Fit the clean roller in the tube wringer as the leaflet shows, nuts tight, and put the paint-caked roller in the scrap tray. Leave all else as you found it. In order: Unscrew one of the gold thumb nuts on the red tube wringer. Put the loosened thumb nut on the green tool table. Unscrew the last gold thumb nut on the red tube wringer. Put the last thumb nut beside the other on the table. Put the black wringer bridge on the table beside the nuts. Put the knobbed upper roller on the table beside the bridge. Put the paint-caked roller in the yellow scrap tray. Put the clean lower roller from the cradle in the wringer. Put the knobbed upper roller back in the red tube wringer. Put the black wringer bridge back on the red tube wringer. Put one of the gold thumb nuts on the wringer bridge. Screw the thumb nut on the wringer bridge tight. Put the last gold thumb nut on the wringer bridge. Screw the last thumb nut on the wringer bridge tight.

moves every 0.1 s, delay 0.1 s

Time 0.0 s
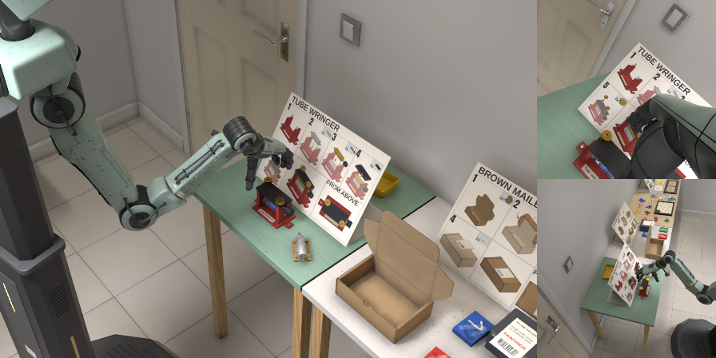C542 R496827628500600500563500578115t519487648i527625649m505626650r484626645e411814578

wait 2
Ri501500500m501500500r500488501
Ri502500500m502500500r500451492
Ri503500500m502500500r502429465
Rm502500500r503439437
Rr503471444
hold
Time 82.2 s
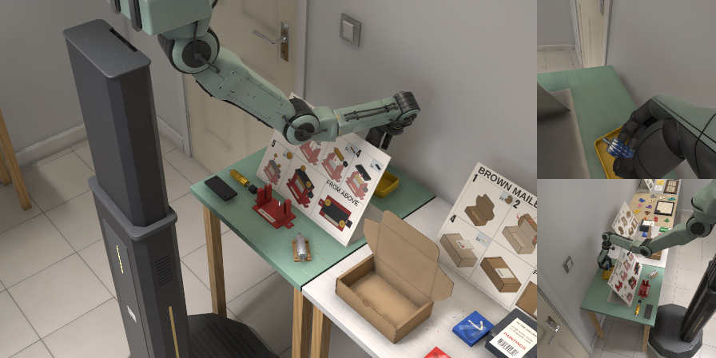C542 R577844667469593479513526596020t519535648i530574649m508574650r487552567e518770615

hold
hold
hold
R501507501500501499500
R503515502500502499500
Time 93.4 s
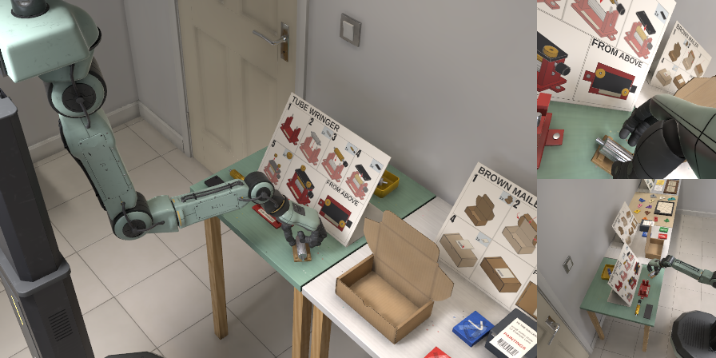C542 R522861591500600500600500507036t520529648i530585650m508584650r487549580e413796552

R500503500
hold
hold
Ri500499500m500497499
Rt500504500i500496500m500494499
hold
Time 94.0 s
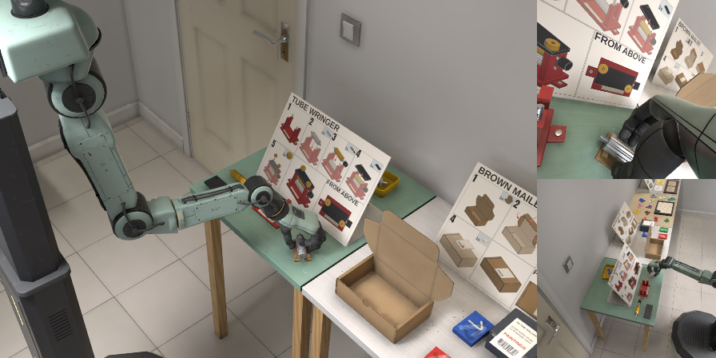C542 R522862591500600500600500507034t520529648i530583650m508581650r487549580e413796552

Ri500496500m500495500
Rt500503500i500496500m500496500
Rt500503500i500496500m500496500
Rt500503500i500496500m500495500
Rt500498500i500496500m500501500
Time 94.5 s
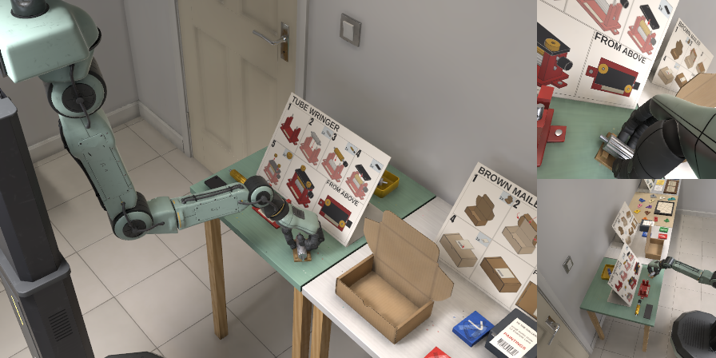C542 R522862591500600500600500507024t520533649i530577650m508576650r487549580e413796552

Ri500496500m500501500
Ri500498500
Rt500508499i500498499m500495499r500500499
Rt501516497i499495498m500492497r500500496
R500499500t502521495i499492497m500490496
R500491500r500500496
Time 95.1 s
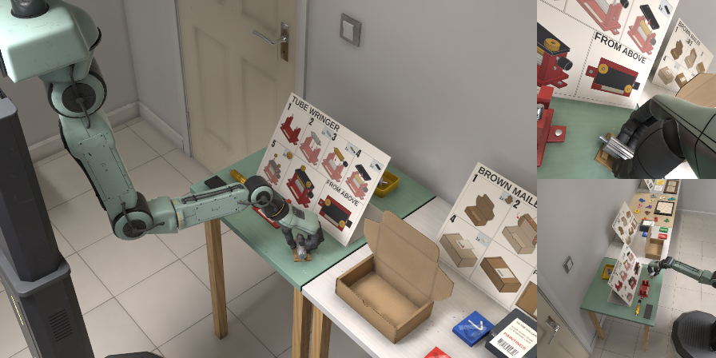C542 R522862591500600500600500507022t520534649i531574650m508575650r487549579e413796552

R500482500i499491497m499490496r500500497
R500474500r500500497
R500470500r500500497
R500468500r500501497
R500468501
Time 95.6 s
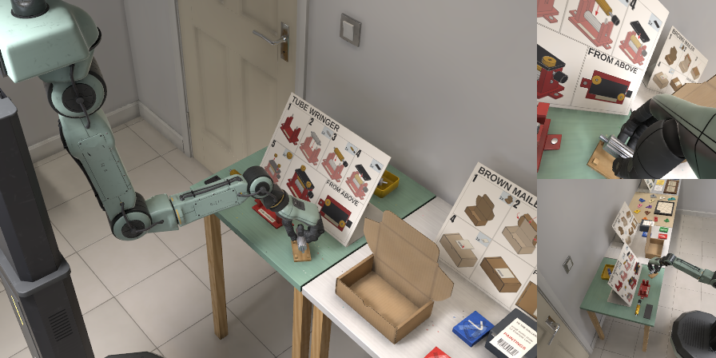C542 R522850591501600500600499507020t520534649i531574649m508574649r487549573e412796552

R500469502500499501500r500501497
R498471506500497501500
R493479515500493500500r500501497
R487488525500489500500
R483495533500486501500
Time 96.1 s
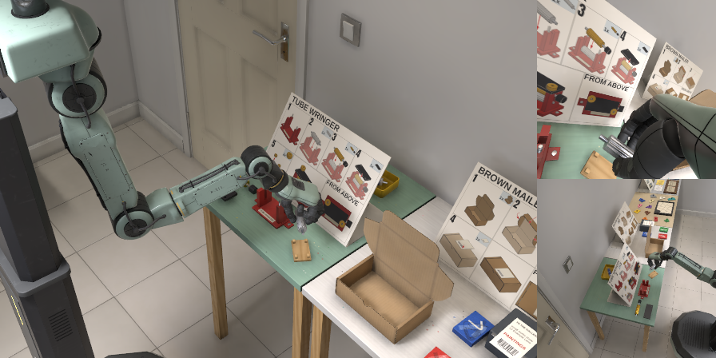C542 R520836596501600500599499514020t520534649i531574649m508574649r487550569e413796553

R481498538500483501500r500501499
R481500539500482500500
R480500539500482500500
R480500538501483500500
R481500537501483501500
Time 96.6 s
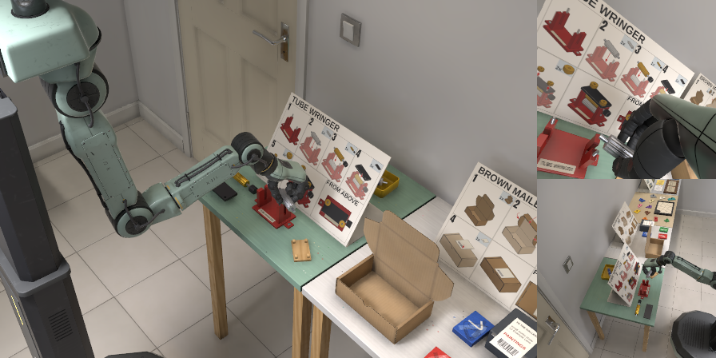C542 R510835614500600499591500542020t520534649i531574649m508574649r487551567e412796555

R483500533501485501500
R486501528501487500500
R491507518501492500500
R496512509501496500500
R499509503
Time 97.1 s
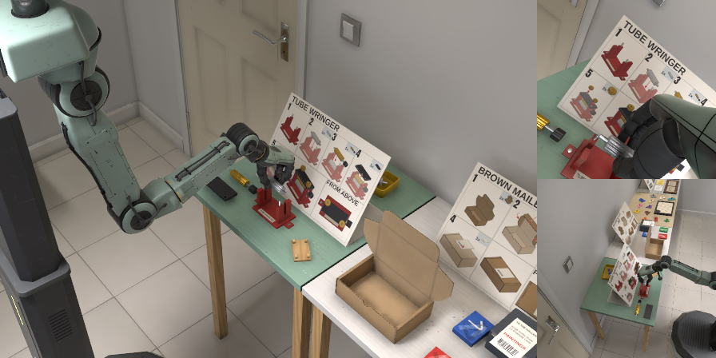C542 R502838631500600500577500564020t520534649i531574649m508574649r487551567e413795557

hold
R500499500500500500500
hold
R500501500t501519495i499492498
R501508500500499500500
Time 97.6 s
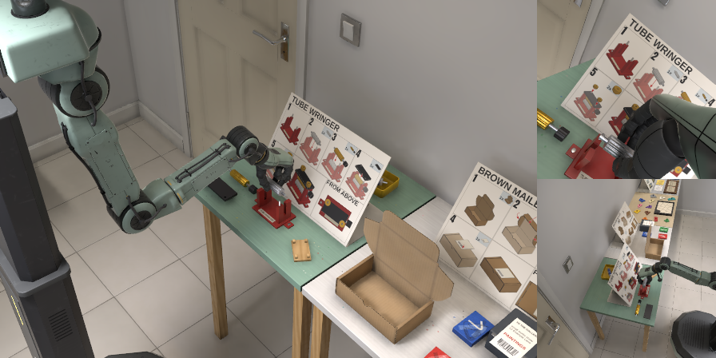C542 R502839631500600500576500564020t520534649i531574649m508574649r487551567e413795557

R502516501500498501500
R502518501
R501517500
R499517500
R499518500
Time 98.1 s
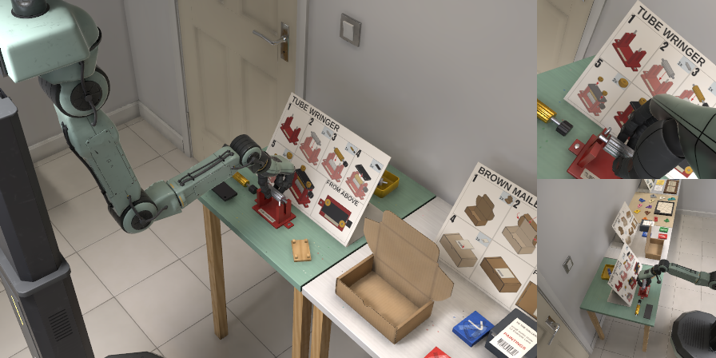C542 R502849631499600500575501566020t520534649i531574650m508574649r487551567e414795557

R500519500
R501519500
R500517500
R500514500
R500508500
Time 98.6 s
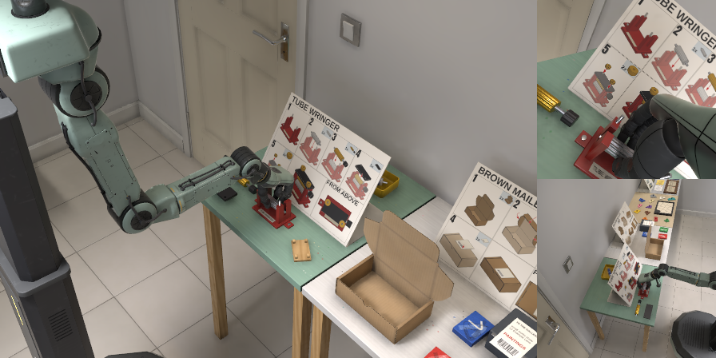C542 R502859631499600500575501566020t520534649i531574650m508573649r487551567e414795557

R500502500500500499500
Rt500520494m500492498
hold
Rt500515496i499494498m500494498
Rt500505499i500498500m500498499
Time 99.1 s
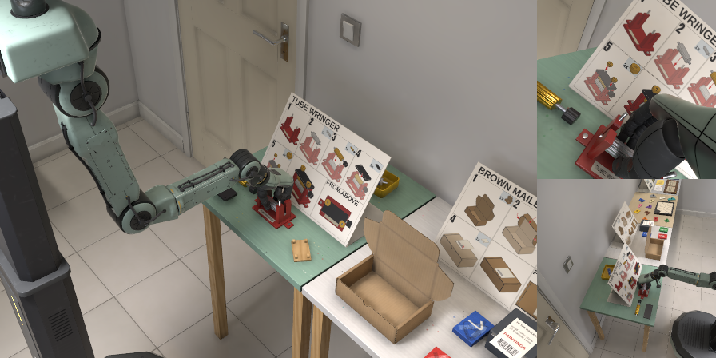C542 R502859631500600500575500566021t520534649i531574650m508574650r487551567e413795557

R500500500t500499500i500501500m500500499
Rm500501499
R501499500t500499500i500501500
Ri500501500m499501500
R500497500t500498500i500503500m499503500
R500490500t500494500i500507500m500508501r500498503
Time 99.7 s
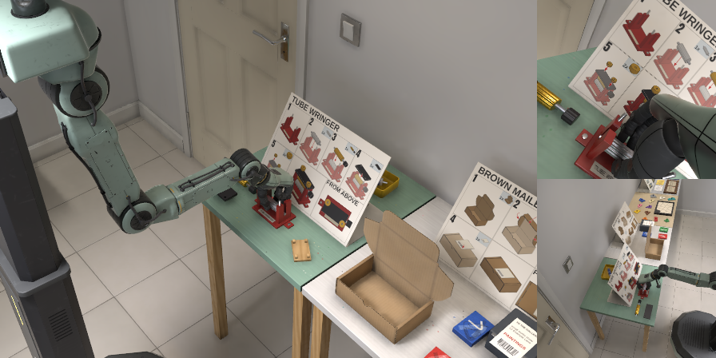C542 R502859631500600500575500566025t520531649i531576650m508575649r487551567e414795557

R500482500t499492499i500509500m500510500r500497507
R500473500t499496499r500498509
R499465501r500499507
R495459507t500501500r500500505
R490460515r500500503
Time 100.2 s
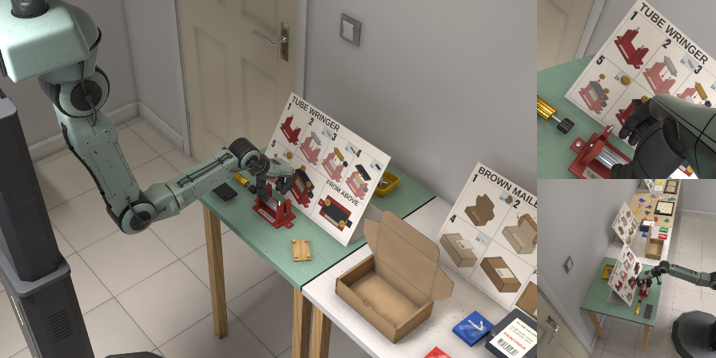C542 R502845632500600500575500566041t519526648i531585650m508586649r487549577e413795557

R480474528r500500502
R472490540500501501500t500501500
R468499545r500500501
R468502544
R471511539
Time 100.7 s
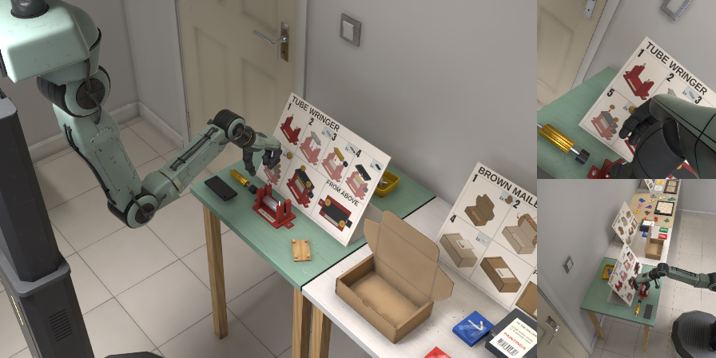C542 R489835650500600500576500565040t519526648i531585650m508586649r487548579e413794564

R476522532
R486531519
R495536506501501500500
R500533499
R500525498
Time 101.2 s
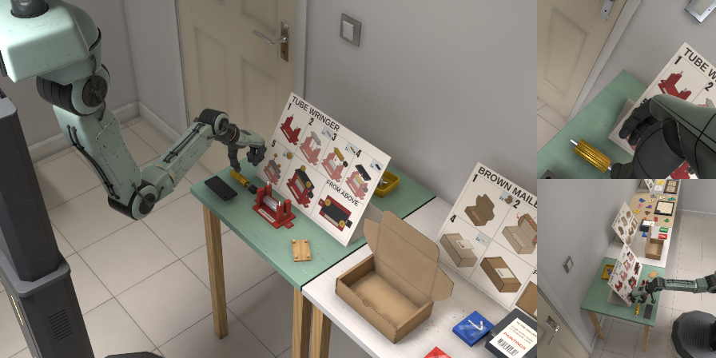C542 R480850662500600499577501564040t519526648i531585650m508586649r487549580e413794567

R501513499
hold
hold
hold
R494505506
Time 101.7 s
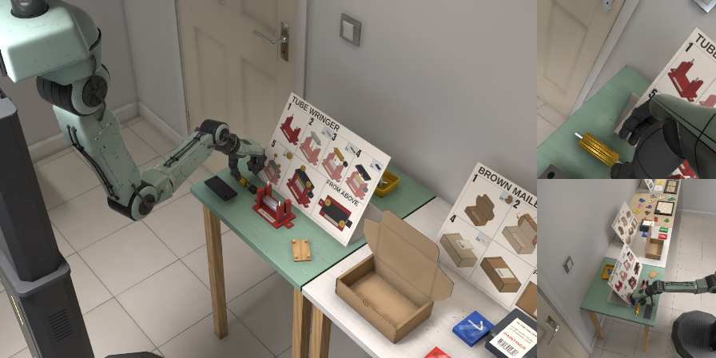C542 R480855661500600500577500564040t519526648i531585650m508586649r487549580e412794567

R489510512500501500500
R490513512
R493515509500501500500
R496516504
R499514501
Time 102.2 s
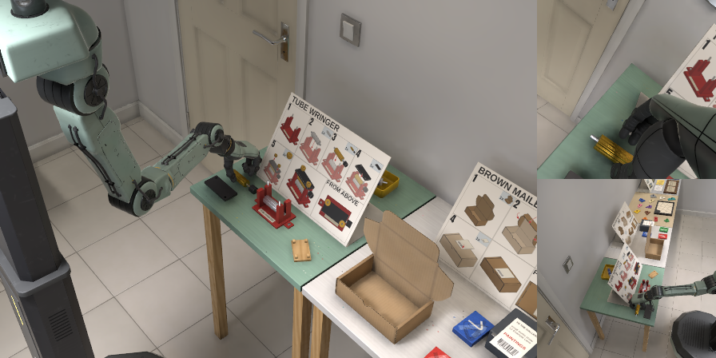C542 R476862666500600500578500563040t519527648i531585650m508586649r487549580e413793570

R500509499
hold
R500500500
hold
Rt500501500i500498500m500499500
Rt500504500i500495500m500496500
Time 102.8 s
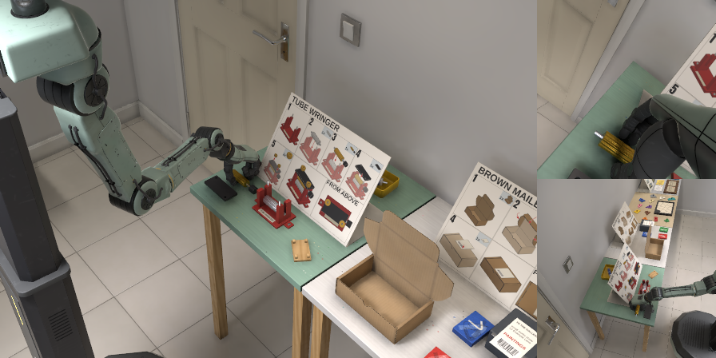C542 R476864666500600500578500563039t519527648i531585650m508586649r487549580e413793570

hold
Rt500504500i500495500m500496500
Rt500503500i500495500m500496500
Rt500503500i500495500m500496500
Rt500503500i500495500m500496500
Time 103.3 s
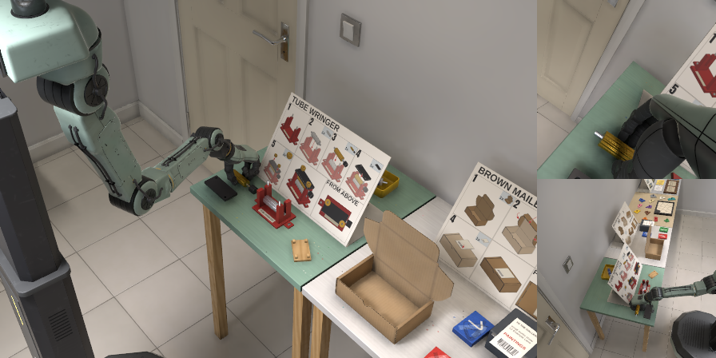C542 R476864666500600500578500563027t520532648i531577650m508579649r487549580e413793570

Rt500504500i500495500m500496500
Rt500504500i500499500m500496500
Rt500499500m500496500
Rt500501500i499497499m501500500
Rt500508498i499493498m500498499r500500499
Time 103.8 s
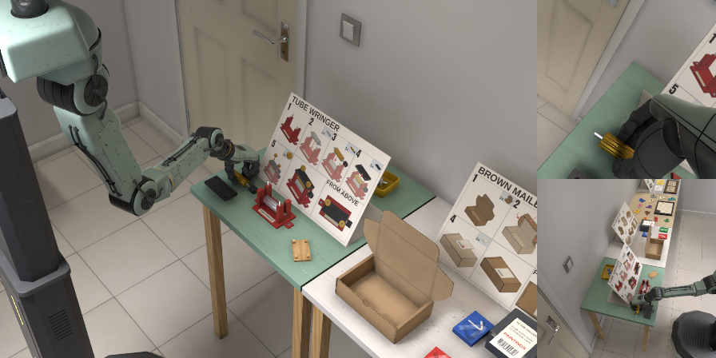C542 R476864666500600500578500563024t520532649i531575650m508575650r487549580e413793570

Rt501517496i499491498m500495498r500500496
Rt502521494i498490497m499492497
R500498500i498490497r500500496
R500490500i498489497m499491497r500500497
R501480500r500500497
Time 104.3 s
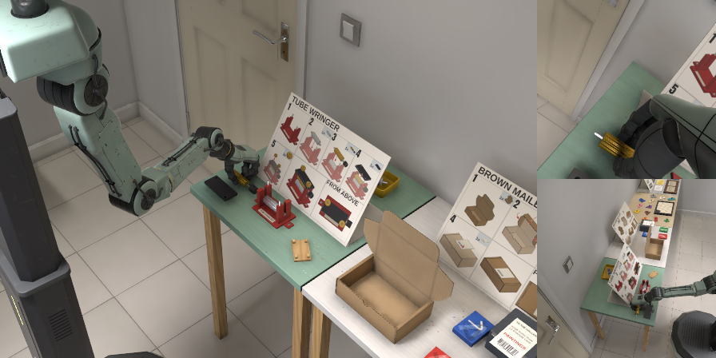C542 R476863666500600500578500563020t519535648i531574650m508575650r487549575e413793570

R501469500r500500497
R500461500r500501497
R500453499
R503451496m500492496r500501497
R514463482
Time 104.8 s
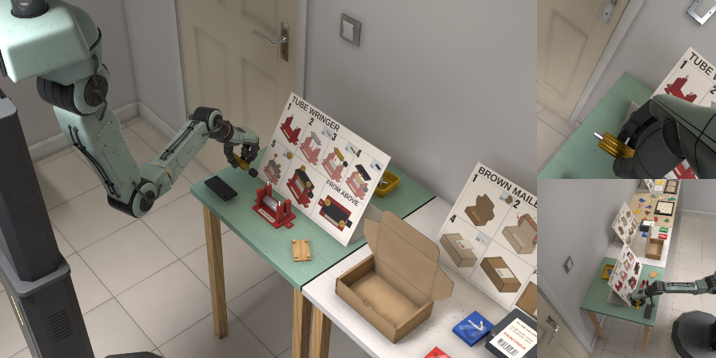C542 R476844666500600501578499563020t519535648i531574651m508575650r487550571e412793569

R525479466
R530491457r500501498
R532497455499499500500
R532500455499499500500
R531500457
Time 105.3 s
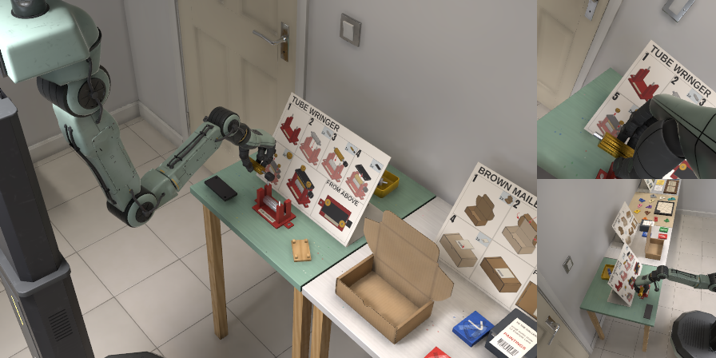C542 R491836646500600500577500564020t519535648i531574651m508575649r487551568e413795562

R528499461500499500500
R524501467
R516507478
R508513489
R502510497
